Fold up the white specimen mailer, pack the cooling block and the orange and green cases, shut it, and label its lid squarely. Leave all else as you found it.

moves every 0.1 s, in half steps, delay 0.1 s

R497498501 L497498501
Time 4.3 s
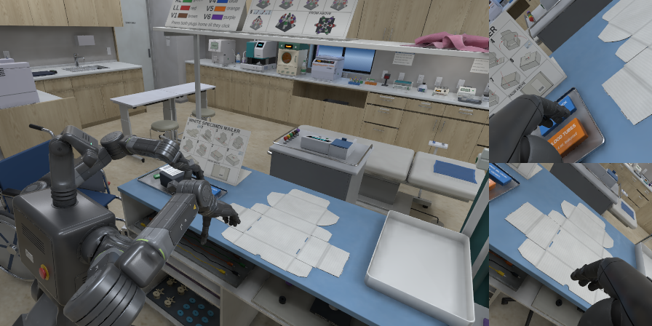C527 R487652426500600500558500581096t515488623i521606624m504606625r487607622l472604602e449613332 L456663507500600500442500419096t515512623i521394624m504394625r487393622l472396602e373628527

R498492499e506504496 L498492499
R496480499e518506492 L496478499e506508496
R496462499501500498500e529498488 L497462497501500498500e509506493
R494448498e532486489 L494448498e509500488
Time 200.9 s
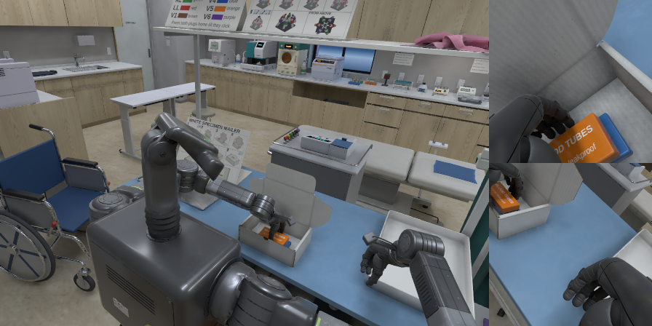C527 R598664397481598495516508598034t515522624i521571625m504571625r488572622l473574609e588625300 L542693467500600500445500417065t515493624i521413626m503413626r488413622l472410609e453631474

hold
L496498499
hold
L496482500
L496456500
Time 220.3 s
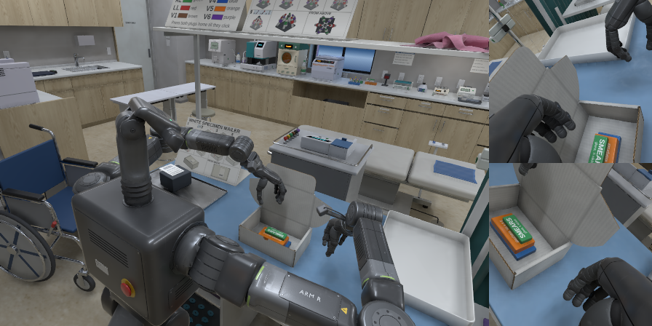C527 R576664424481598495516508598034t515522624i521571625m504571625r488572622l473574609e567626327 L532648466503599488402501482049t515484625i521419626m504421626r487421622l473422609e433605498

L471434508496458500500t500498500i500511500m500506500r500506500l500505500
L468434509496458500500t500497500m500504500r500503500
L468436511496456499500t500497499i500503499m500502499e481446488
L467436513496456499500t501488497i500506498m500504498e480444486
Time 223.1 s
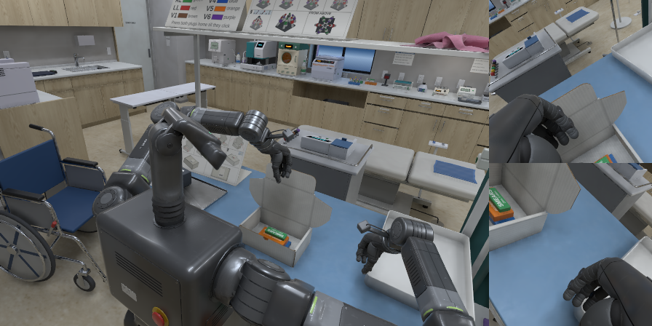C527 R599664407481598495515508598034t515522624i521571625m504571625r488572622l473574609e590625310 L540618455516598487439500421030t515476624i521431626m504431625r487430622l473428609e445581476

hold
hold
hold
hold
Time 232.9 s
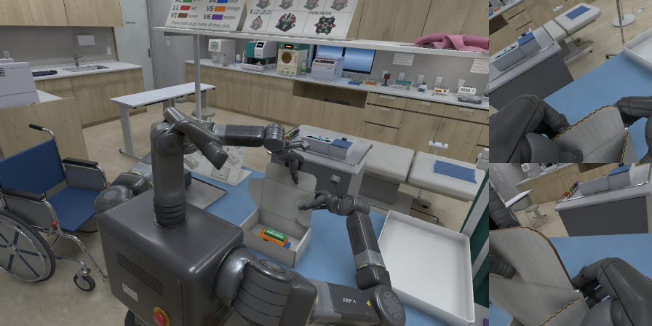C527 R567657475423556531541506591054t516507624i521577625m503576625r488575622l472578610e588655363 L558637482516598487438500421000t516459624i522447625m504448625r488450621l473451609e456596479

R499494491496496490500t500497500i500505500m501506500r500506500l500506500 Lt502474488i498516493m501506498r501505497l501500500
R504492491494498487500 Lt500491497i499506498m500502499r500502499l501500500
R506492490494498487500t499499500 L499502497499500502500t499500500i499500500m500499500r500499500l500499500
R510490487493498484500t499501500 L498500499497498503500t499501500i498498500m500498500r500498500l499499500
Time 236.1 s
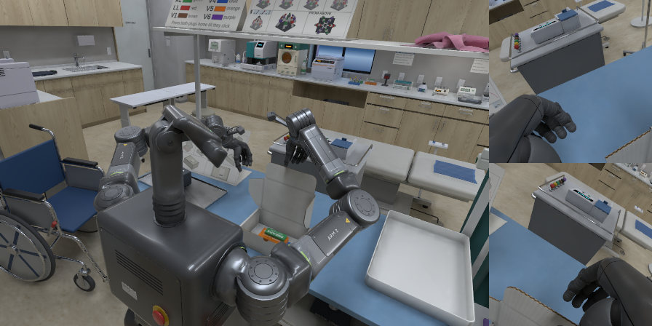C527 R547619487481598509549502587030t515525624i521569625m504570625r488570622l473572610e575612401 L509645518526595481445498416050t515486624i521421626m504421625r488420621l472418609e407610487

L504524512499500497500
hold
hold
hold
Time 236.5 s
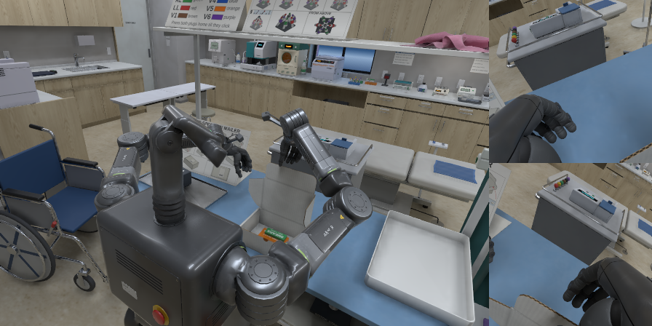C527 R544620489481598509549502587030t515525624i521569625m504570625r488570622l473572610e574612402 L510651521528594480445498416050t515486624i521421626m504421625r488420621l472418609e407612487

hold
hold
R503500497 L501498496
hold
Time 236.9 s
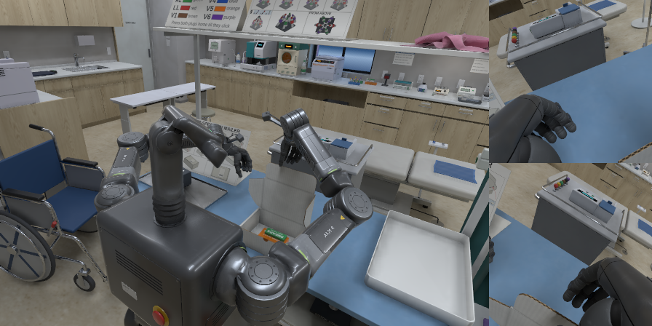C527 R544620489481598509549502587030t515525624i521569625m504570625r488570622l473572610e574612402 L510651521528594480445499416050t515486624i521421626m504421625r488420621l472418609e407612487

hold
L501496496
hold
hold
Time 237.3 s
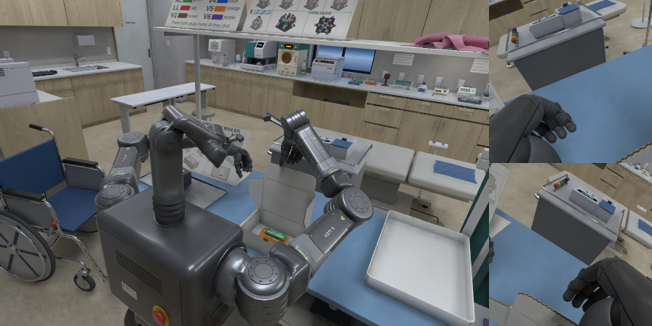C527 R545621489481598509549502587030t515525624i521569625m504570625r488570622l473572610e575612402 L510651521528594480445499416050t515486624i521421626m504421625r488420621l472418609e407612487

R501518498r500497500l500497500 L509512504499500502500
R503538499499500502500t501509498i500497499m500497499 L517526511
R504552500497500501500t500502501i500499501m500497500l500498500 L524536516497500503500
R506552500497500501500t500505499i500498500m500498499 L523534518
R502550501497500501500t501517495i500491498m500495499 L525534512
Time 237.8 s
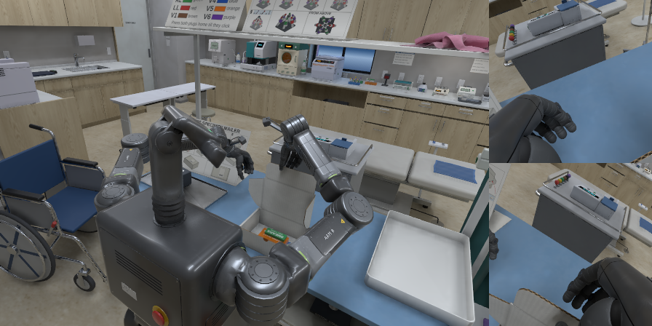C527 R545627489480598508549503587023t516530624i521568625m504567625r488567622l473569610e575616401 L513655523527594479445497416050t515486624i521421626m504421625r488420621l472418609e410614488

R503548499t500501500i500496500m500497500r500497500l500497500 L527530509499500502500
R501530498499498502500t499498502i500498501m500497501r500495500l500495500 L524520499498500499500
R501514496t499489503i500499501m500497501r500495500l500494500 L521506491
Rt500494501i500496500m500496500r500495500l500494500 L519498484499498497500
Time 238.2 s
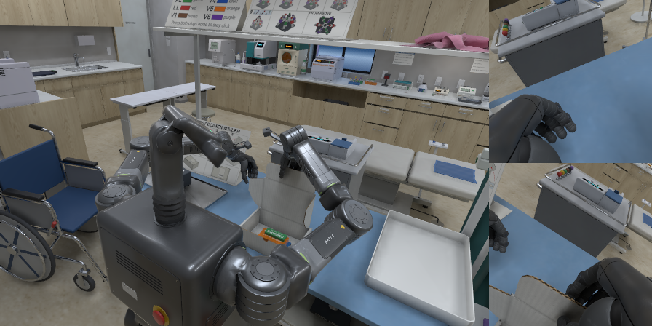C527 R546636490480598506549504587015t515534623i521563625m504564625r488564622l473567610e576621401 L517661526526594477445495416050t515486624i521421626m504421625r488420621l472418609e416616489

Ri500495500m500495500r500495500l500494500 L523496481499500497500
Ri500496500m500495500r500495500l500494500 L523498479498500495500
R501500498i500495500m500495500r500495500l500494500 L523498479498500495500
Ri500495500m500495500r500495500l500494500 L523498481496498494500
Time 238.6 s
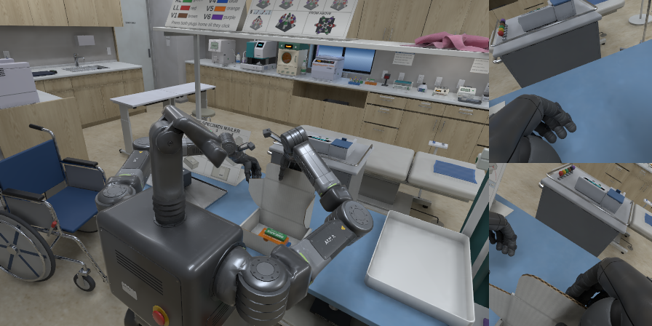C527 R546636490479598506548505588015t515528624i521558625m504558625r488558622l473559610e576622400 L522661523528593476445495416050t515486624i521421626m504421625r488420621l472418609e419617489

Ri500495500m500495500r500495500 L520498482e511498500
Ri500495500m500495500 L516498487497500497500e511496500
R500500496t501513497i500495498m500498498 L511496489
R500502496t500504500i500498500m500499500
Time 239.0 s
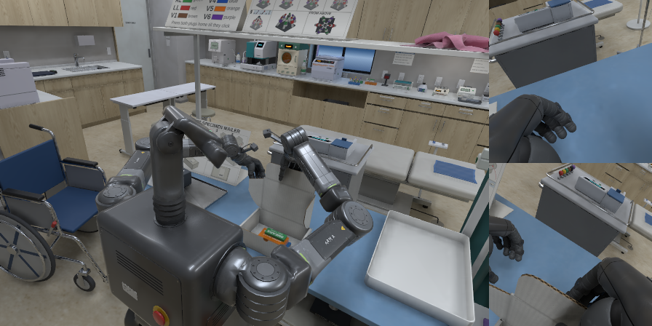C527 R546637490479598506548505588009t515528624i521552626m504552626r488552622l473553610e576622401 L526662520531592475446495416050t515486624i521421626m504421625r488420621l472418609e421617489

Rt500505500 L499498493501500498500
R499502497t500507498i500495498m500499499r500496500l500496500 L488496480498500495500
Rt502524491i499486494m500493497r500499500l500500499 L477492467494498489500
R499500497t504535483i498480490m501490495r500496500l500497499 L470488456491500486500
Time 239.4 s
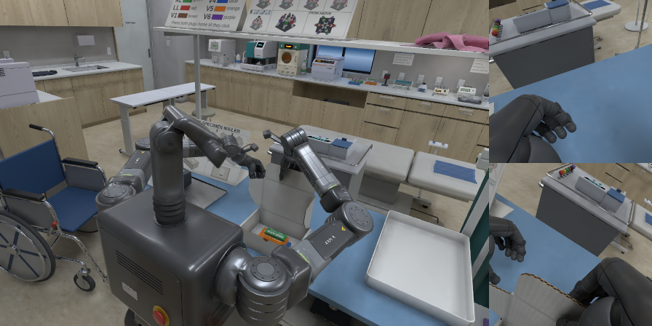C527 R546637490479598506548505588001t516535624i521550625m504551625r488551622l472552610e576622400 L526661518533591474446496416050t515486624i521421626m504421625r488420621l472418609e420617489

Rt504534482i498479489m501490495 L471488454489500485500
Ri498478489m501489494r501494497 L481488451488506482500
Rr502492496l501499500 L492490449486510481500
R503498497500502500500t505534482l502498499 L506492448484518481500
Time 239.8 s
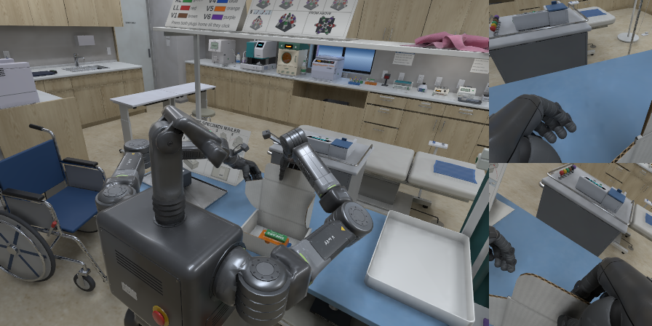C527 R545637490479598506548505588000t515537623i521549625m504549625r487550623l472550609e576622400 L521659510542585468445496417048t515484624i521421626m504421625r488420621l472418609e410619488

Ri498481490m503490495r501493496 L516492450483520478500t501503500
L526492452481522477500
L528492457480520479500t503504501
L523492470486514486500t505504501e513516501
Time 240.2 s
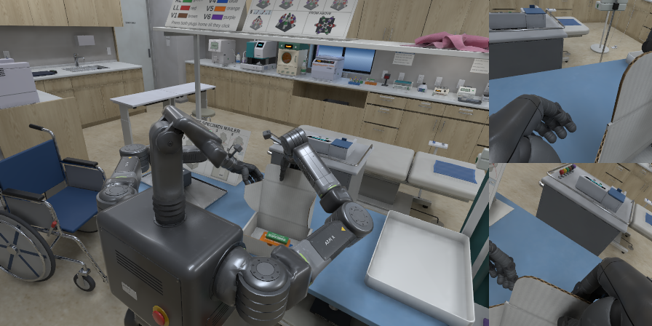C527 R546638490479598506548505588000t515536623i521547625m504549625r487549622l472551609e577623400 L523658501548575454434496425048t512484624i521421626m504421625r488420621l472418609e407624487

Lt507503501
Ri497483491l501497499 Lt508502500
Lt508502500
Lt508501500
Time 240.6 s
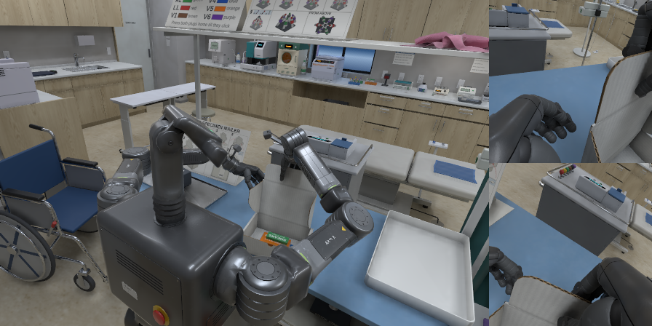C527 R546638490479598506548505588000t515536623i522547625m505549625r487549622l472551609e577622400 L526657498549569447429496429051t512487624i521421626m504421625r488420621l472418609e408626487

Lt508501500
Lt508500500
L504496495498500499500t503496500i500503500m500503500r500503500l500503500
L510496491495502496500t501491500i500504500m500502500
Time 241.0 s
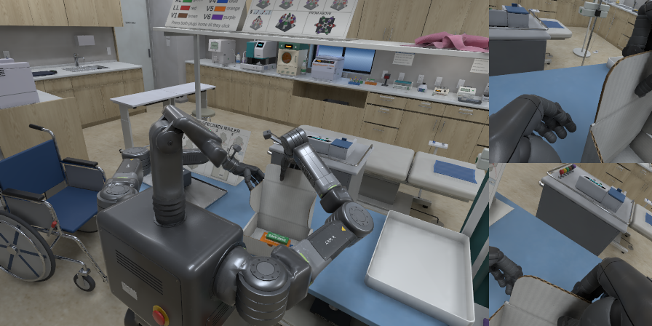C527 R546638490479598506548505588000t515536623i522548625m505549625r487549622l472551609e577622400 L526657497549569446429496429051t515487624i521421626m504421625r488420621l472418609e408626487

L516496487490502492500t501478497i499511498m500505499
L518496488489502489500t504466491i499517496m500509498
L517498490489502489500t502502500i500497500m500500501
Ri497480490m501489494r502493497 L517496494489500489500t503513502m500497501
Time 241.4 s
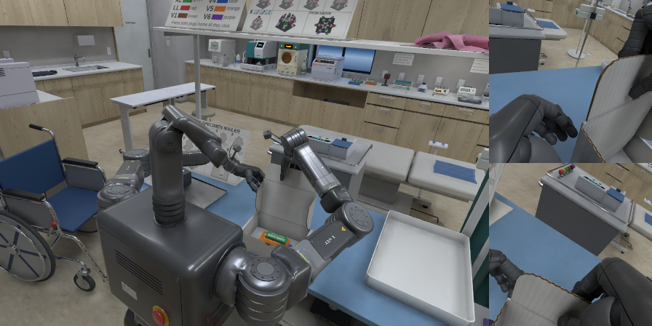C527 R546637490479598506548505587000t516537623i522549625m505549625r487548622l473549609e577622400 L528657496552563442428496431019t513466621i520435623m504429624r488423621l472421609e409630487

L516496491489500489500t502512504i501494502m500502501r500504500l500504500
L514496491489500489500t502503501i500499501r500510500l500509500
L514496491487498488500t502499500i500499500m500505500r500506500l500509500
L514496493487494488500t502498500i500501500r500504500l500504500
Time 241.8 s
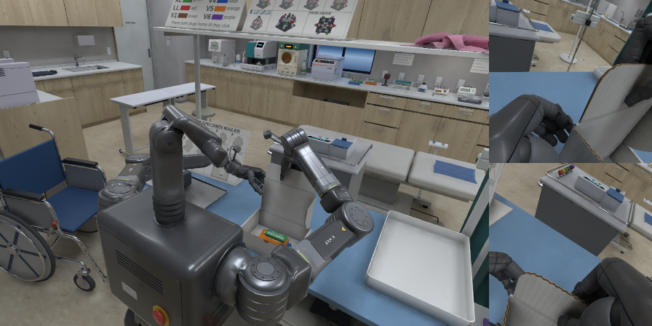C527 R546637490479598506548505587000t515537623i521549625m502548625r487548622l473549609e577622400 L531656495555555438427496432038t513481624i521426625m504429625r488427621l472425609e411633487

L513496494486492488500t503490499i500505499r500503500l500502500
L510496496486490488500
L510494497486490486500
L509494499488488487500t502493499i500502500m500502499r500502500l500502500
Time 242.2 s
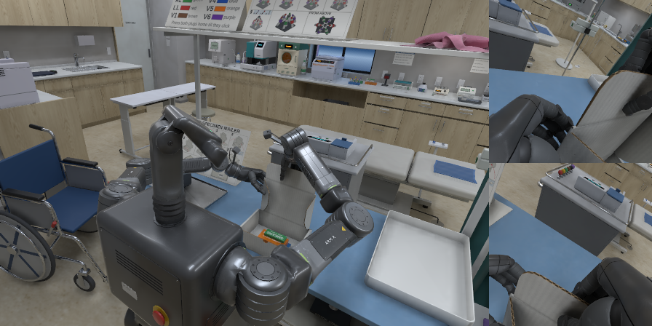C527 R546637490479598506548505587000t515537623i521549625m502548625r487547622l473549608e577622400 L534655494562545435429495429032t513477624i521430625m504431625r488433621l472430609e411637486

L508494501488488487500t502494499i500502500l500502500
Rt505534483m503489493 L506496502486488486500t502493499i500502500r500502500l500502500
L504496501486488486500t502493499i500503500m500502500l500502500
L504496501490490487500t502492499i500503500m500502500r500501500
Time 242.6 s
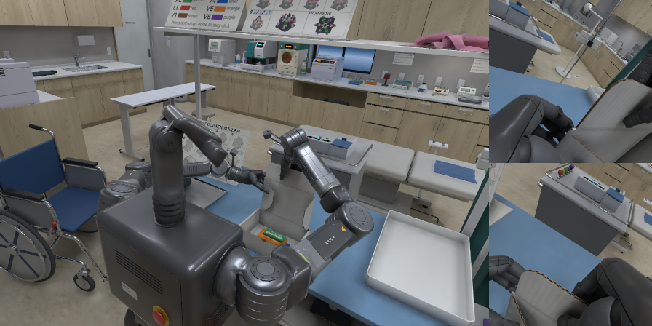C527 R546637490479598506548505587000t516537623i521549625m504548625r488547621l473548608e577622400 L535654495571532437435495424025t514473624i521433625m504432624r488435621l473433609e409641485

L504494501493492491500t502491498i500504499m500503500r500502500l500502500
Lt502490498i500504499m500503500r500502500l500502500
Lt502490497i500504499m500503499r500503500l500502500
Lt502490498i500504500m500503500l500502500
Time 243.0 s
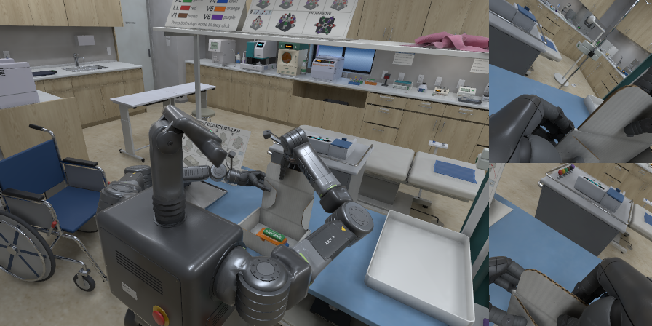C527 R546637490479598506548505587000t516537623i521550625m505548625r488546621l473548608e576622400 L536654495575525439438495421016t515468623i521437624m504436624r488437621l473435609e409643484

Lt501491498i500504500m500503500r500502500l500502500
Lt501490497i500504499m500503500r500502500l500502500
Rt502521491i499486494m500493496r500498499 Lt502489496i500505499m500504499r500503500l500503500
Rt500504499i500498499m500499499r500501500 L501498498t502489496i500505499m500504499r500503500l500503500
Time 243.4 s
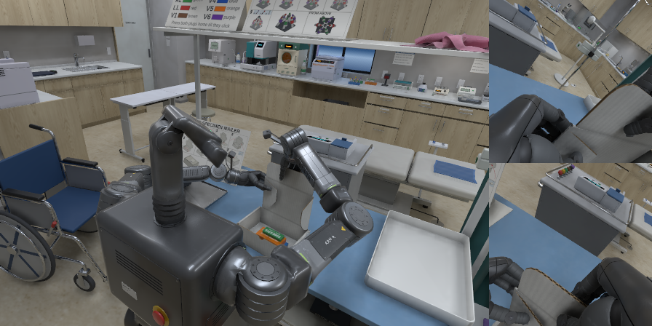C527 R546637490479598506548504587000t516537623i521550626m505548625r488545621l473548608e576622400 L536654495575525439438495421006t515462622i521442624m504439624r488440621l473437609e409643484

R499498497t499500500i499501500m500501500l500501500 Lt502488496
Rt499499499i497501500m501502500r500502500l500502500 Lt502486495i499506498m501504499l500502500
Rt499499499i499501500m500502500r500503500l500503500 Lt503485495r500503499
Rt500498500i499502500m500503500r500503500l500503500 Lt503484494i499508498m500505499l500502499
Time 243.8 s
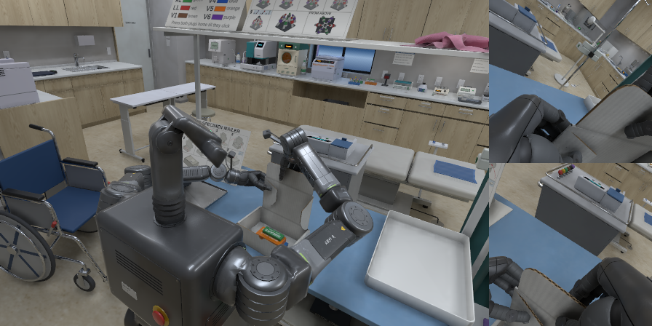C527 R546637490479598506549505587001t517535624i521552626m504550625r488547621l473549608e576622400 L536654495576525439438495421004t515461622i521443624m504441624r488441622l472440610e409643484

Rt499493500i500512500m500512501r500511501l499508500 Lt503482493i500509497r500504499l500503499
Rt499491501i500516499m500513500r500516501l499512501 Lt503481492i500510496m500506498
Rt499494501i500512499m500511500r500512500 Lt503480491i500511495m501507497l501501500
Rt499499501i500504500r500508500l500509500 Lt503478490i499512495r501504498l501501500
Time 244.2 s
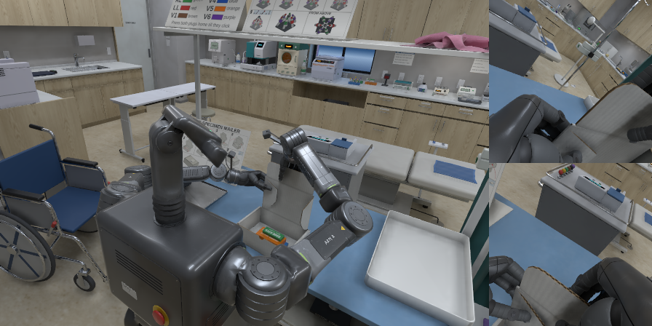C527 R546637490479598506548505587017t516529624i521562626m505560625r488558622l473558609e576622400 L536654495576525439438496421003t515460622i521443624m504442625r487442622l472442609e409643484

Ri500499500l500506500 Lt503477490m500507497
R501496496 L500500496t503476489i499513495m500508497
hold
R501494496 L501502496t504475488i500514494
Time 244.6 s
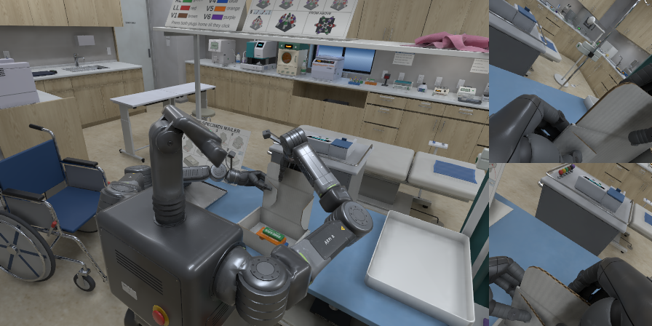C527 R546637490479598506548505587023t515528625i521566625m504565625r488566622l473568609e576622400 L536654495576525439438496421002t515460622i520443624m504442625r488442621l473441609e409643484

R501492496 L501502496t504474487i500515494m500509496
R501490498
R501482498t500503500i500497500m500497500r500497500l500497500 L501502496t503472486i498516494
R501458498t501509498i500497499m500499500 Lt503471485i498516493m501510496
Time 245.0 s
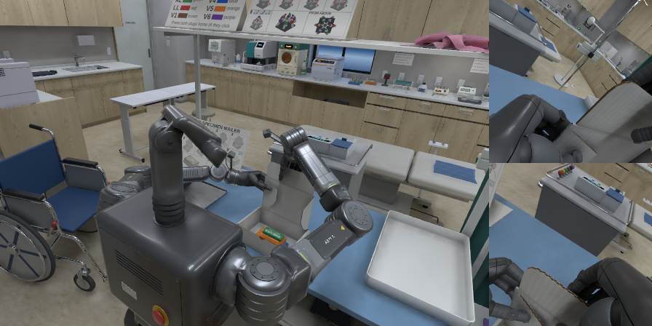C527 R546636490479598506549505587023t515528625i521566625m504565625r488566622l473568609e576622401 L536654495576525440438496421002t516460622i522443624m504442625r488442621l473442609e409643484

R503436499t500502500i500499500r500499500l500499500
R503422499t500505499i500498500m500499500r500499500l500499500 Lt504470484i499518492m501510495
R503432499t501513496i500493499m500496499
R501458498t500499500i500501500m499500500
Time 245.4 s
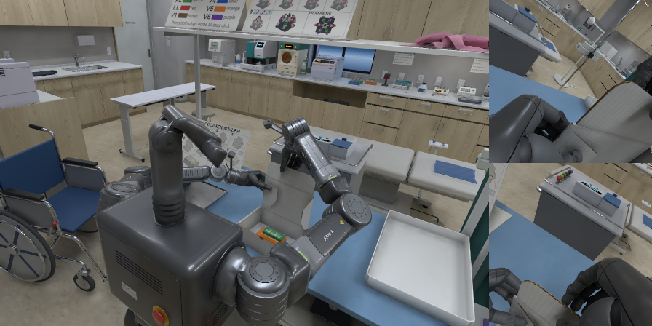C527 R546626490479598506549505587015t515533624i521563625m504564625r488563622l473565609e574616402 L536654495576525440439496421002t515460622i521443625m504442625r488442621l473442609e409643484

Rt500494502i500502501m500500501
Ri500503501m500501501
Rt500496501
hold
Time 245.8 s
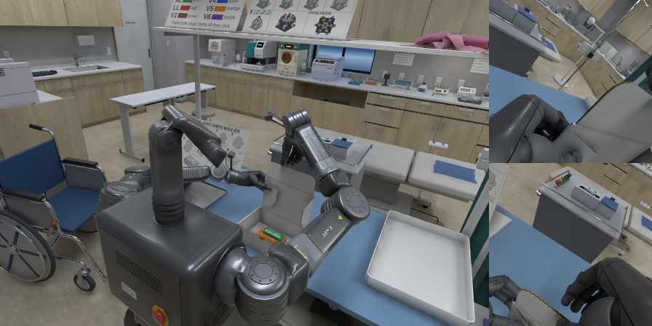C527 R546621490479598506548505587016t515532625i521563625m504563626r488563622l473564609e573613403 L536654495576525440439496421002t515460622i520443624m504443625r488442621l473442609e409643484

hold
hold
R502496494
hold
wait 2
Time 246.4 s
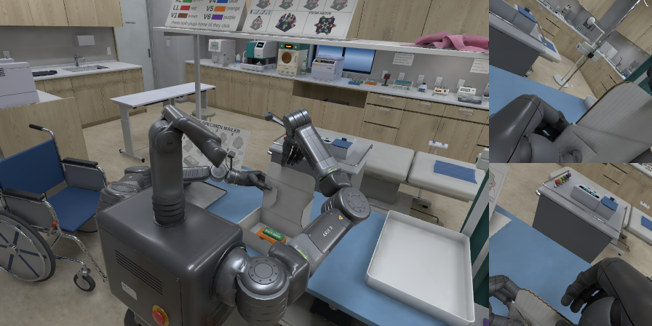C527 R546621490479598506548505587016t515531625i521563625m504563626r488563622l473564609e573613403 L536654495576525440439496421002t515460622i520443624m504443625r488442621l473442609e409643484

R522498498503510497500t500501500i500499500m500499500r500499500e508492490
R544498498504520495500t500502500i500498500m500498500r500498500l500498500e512490487
R556500499503524493500t500506498i500497499m500498499
R551506503500522489500t500501500i500499500m500499500l500499500
R533524504497514490500 Lt503470483m501511494l499501500
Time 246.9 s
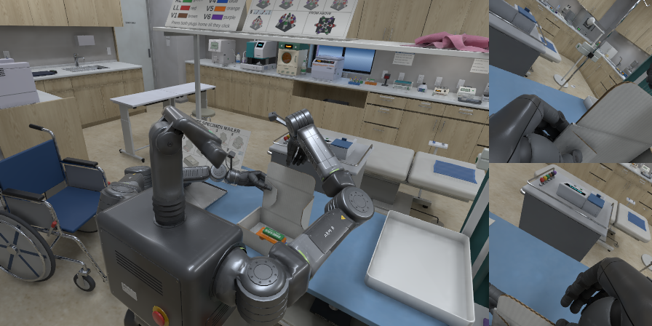C527 R554622491484598510558502581011t515535624i521560625m504561625r488561622l473563609e575611401 L536654495576525440439496421002t515460622i520443624m504443625r488442621l473442609e409643485

R514540501497506492500t500494500i500504500m500504500r500504500l500504500
R499536493t500493500i500506500m500506500r500507500l500507500
R493516486499500497500
R487502480l500503500
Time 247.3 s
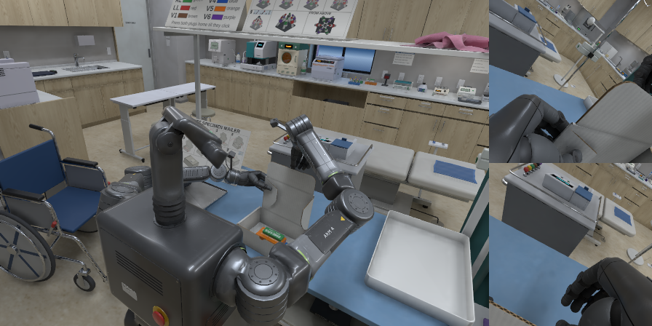C527 R557628491489599509562500578021t515529624i521565625m504565625r488566622l473568609e576614401 L536654495576525440438496421002t515460622i520443624m505443625r488442621l472442609e409643485

R482500475t500497501
R481502473
R482502475t500494501i500502500m500502500r500502500l500502500
R484506476t500486500i500508500m500508500r500507500l500507500 Lm500510495r500503499l501502500
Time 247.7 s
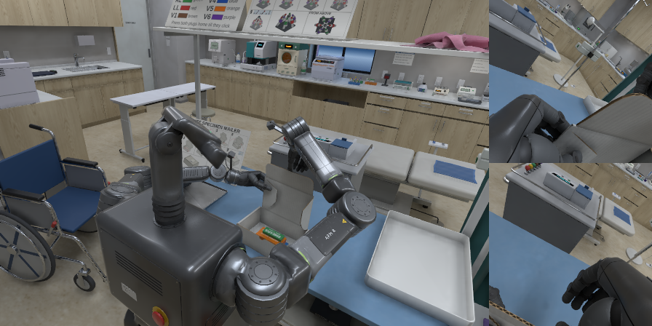C527 R554628488489599509562500578022t515530624i521567625m504567625r488568622l473570609e577614400 L536654495575525439438496421002t515460622i520444624m505443624r488442621l472442609e409643484

R485512479t500484500m500507500
R486518481t500485500
R489522485i500501500m500501500r500501500 Li500514493l500505499
R492528488497500501500t500484500i500505500m500505500r500505500l500506500
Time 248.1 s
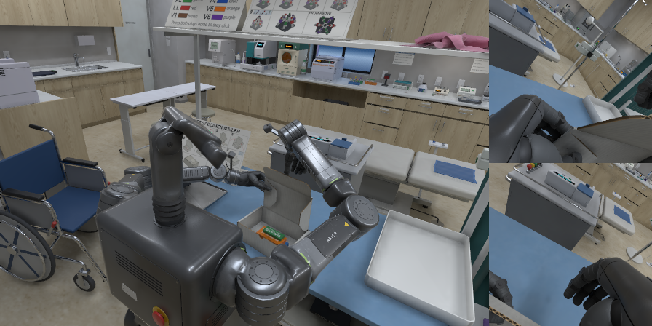C527 R551630484489599509562500578038t515521624i521574625m504574625r488574622l473576609e578616398 L536654495575525439438496422002t514462623i520445624m505443624r487441622l472440610e409644484

R495530491494500504500t500484500i500506500m500506500r500507500l500506500
R497534492488500508500t499484500l500505500
R498534495485500511500m500503500
R499532497484500513500t498488499i500503500m500503500r500503500l500503500
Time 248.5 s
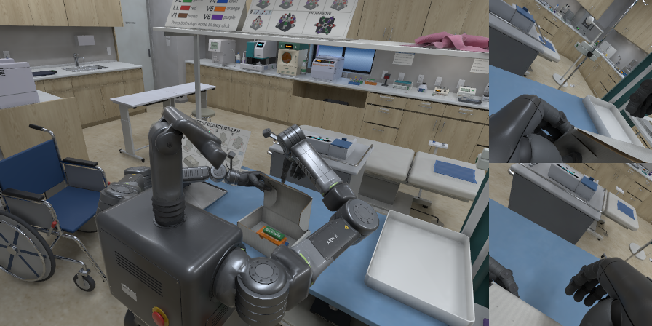C527 R550635482485599504562506578055t516510624i521580625m504580626r488581622l473583609e578619399 L536654495575525439438496422002t514462623i522446624m505443624r487441622l472440610e409644484

R501532498484498513500
R501532498483498515500 Lt505467483i498513494l501505499
R503532499481500514500t498494500
R502530501484500513500t499497501
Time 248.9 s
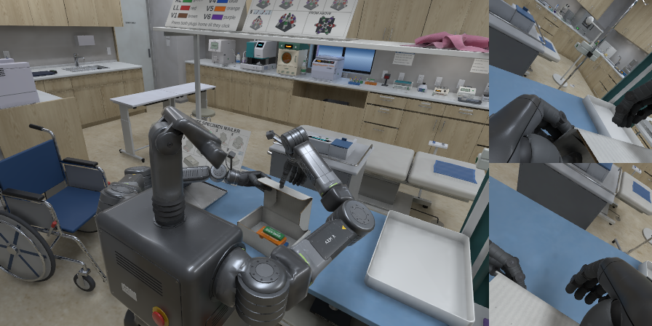C527 R550640482478597494561518577063t515504623i521582625m504582625r488583622l473585609e577621400 L536654495575525439438496422002t514462623i521446624m505443624r487441622l472440610e409644484

R502526501487500512500t499501501
R501516498493500508500t499503501 Lt506467482
R501508498497500503500t499505500
Rt500507500
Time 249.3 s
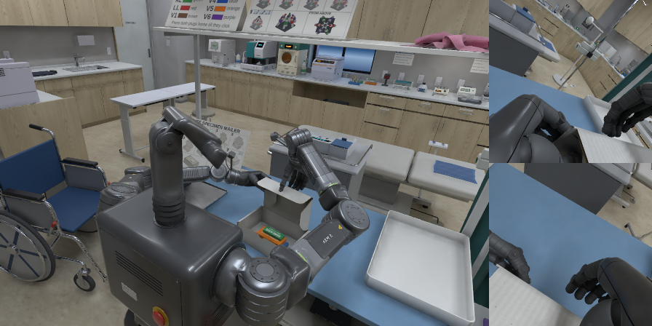C527 R550645482470594485559531575065t514502624i521582625m504582625r488583622l473585609e575622402 L536654495575525439438496422002t514461623i520445624m505443624r487441622l473440610e409644484

Rt500507500
Rt500508500
Rt500509500
Rt500510500
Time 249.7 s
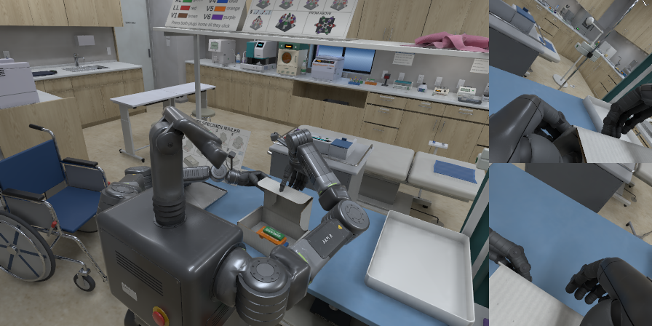C527 R549645482470594484559531575063t514505624i521582625m504582625r488583622l473585609e575622402 L536654495575525439438496422002t515461622i520444624m505443624r487441622l473440610e409644484

Rt500510500 Lt503481492i500509496m500506497r500503499l500503499
Rt501510500 L500502500t500498500i500501500m500501500r500501500l500501500
Rt501510500 L501502503499502504500t500501500i500499500m500499500r500499500l500499500
Rt501510500 L505502504497504503500t500501500m500499500r500498500l500498500
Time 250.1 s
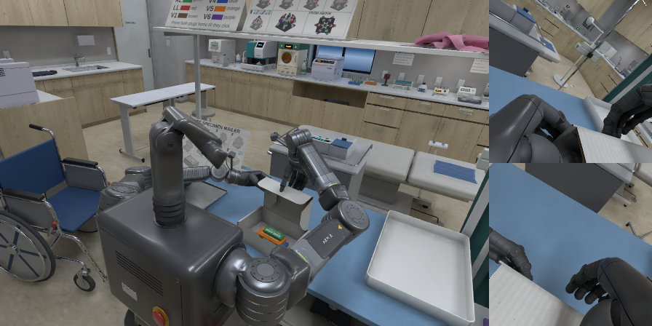C527 R549645482470594484559531575059t514508624i521582625m504582625r488583622l473585609e575622402 L536654495575525439438496422004t515462623i521444624m505442625r487441622l473440610e409644484

L508500507497506503500t500501499i500498499m500498499r500497500l500497500
Rt501508500 L509498510497506503500t500502500i500498500m500497500r500497500l500497500
L508496507499508502500t499503499i500496500m500497500r500496500l500496500
Rt502504500 L507494505500510500500t499502499i500498500
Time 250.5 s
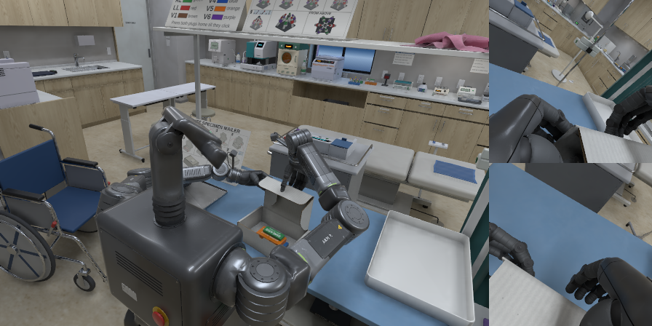C527 R549645482470594484559531575053t514514624i521582625m504582625r488583622l473585609e575622402 L537654497573525436435493424010t515466623i521441624m505440624r487438622l473437610e412645484

Rt502502500 L503496503503512503500t500506499i500495500m500495500r500495500l500494499e517498500
L497498501511514511500t500512501i500489501m500489501r500491500l500489499
Rt502500500 L494498498519516518500t501517501i500486501m499487501r500489500l500490499
Rt502500500 L491500494523514522500t501515501i500489501m499490500l500491499
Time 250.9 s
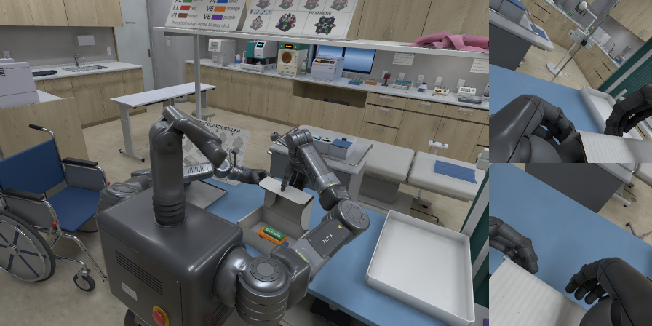C527 R550645482470594484559531575052t514515624i521582625m504582625r488583622l473585609e575622402 L538654498567529431430493429026t514475623i521434625m505433625r487431622l473429610e415645485

Rt502500500 L484498496525512523500t501508501i500497501m499497500r500498500l499497500
Rt502500500 L471500502527508524500t501508500i500494500m500495500r500495500l499494500
L461498510527504524500t501507500i500494500m500494500r500494500l500495500
Rt501501500 L457498517527502524500t500501500l500495500
